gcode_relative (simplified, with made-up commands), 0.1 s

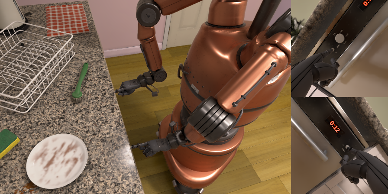R 446 -144 624, 50 3 -87, 87 4 50, 0, tips 22 70 73, 23 121 81, 5 30 61, -8 28 56. L 412 175 625, 50 2 -87, -86 -5 -50, 0, tips 22 -70 73, 28 -121 80, 5 -30 61, -8 -28 57. Camera 570 567 1477, -21 -61 -76, -96 25 7

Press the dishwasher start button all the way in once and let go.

T1 G91 G1 X5.9 Y1.5 Z-0.1
T2 G91 G1 X-11.4 Y-0.4 Z-1.0
T2 M100 (index) -1.3 1.1 1.9
